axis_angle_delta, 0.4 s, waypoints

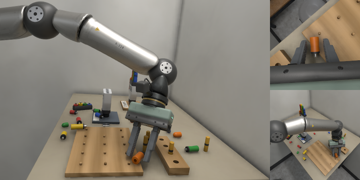R 679 -238 30, -28 -41 -86, -82 57 0, 34. Base. Camera 577 -678 281, 17 96 -20, 98 -15 10

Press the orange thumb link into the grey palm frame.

position: 0.0 0.0 0.0; gripper: 0.0
base: 0.0 -0.1 0.0
